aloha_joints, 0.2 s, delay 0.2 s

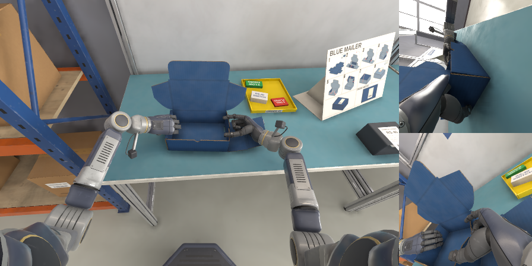R joints 40 21 -35 71 92 -58 -3, 559 -108 973, 3 98 -20, 100 -3 0, 52, tips 24 1 125, 20 92 126, 7 43 73, -10 40 65, -22 39 58. L joints 41 35 -53 76 72 -62 -102, 580 121 924, 59 -14 -79, 7 99 -13, 10, tips 14 -34 123, 21 -59 124, 4 -59 124, -13 -58 121, -28 -61 109. Torso joints 654. Base. Head 0 52. Camera 101 -1 1509, 62 0 -78, 0 -100 0
[0.711, 0.611, -0.924, 1.329, 1.257, -1.078, -1.786, 0.10, 0.014, -0.034, 0.123, 0.021, -0.059, 0.124, 0.004, -0.059, 0.124, -0.013, -0.058, 0.121, -0.028, -0.061, 0.109, 0.690, 0.362, -0.604, 1.238, 1.602, -1.011, -0.050, 0.54, 0.024, 0.001, 0.125, 0.020, 0.092, 0.126, 0.007, 0.043, 0.073, -0.010, 0.040, 0.065, -0.022, 0.039, 0.058, 0.654, 0.000, 0.000, 0.000, 0.003, 0.903]

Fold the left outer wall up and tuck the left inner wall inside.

[0.709, 0.591, -0.923, 1.294, 1.277, -1.056, -1.864, 0.19, 0.015, -0.029, 0.124, 0.021, -0.067, 0.125, 0.004, -0.067, 0.125, -0.013, -0.066, 0.121, -0.028, -0.069, 0.109, 0.680, 0.370, -0.606, 1.212, 1.602, -1.005, -0.053, 0.58, 0.015, -0.001, 0.125, 0.015, 0.095, 0.126, 0.007, 0.044, 0.072, -0.010, 0.040, 0.064, -0.022, 0.039, 0.059, 0.652, 0.000, 0.000, 0.000, 0.002, 0.902]
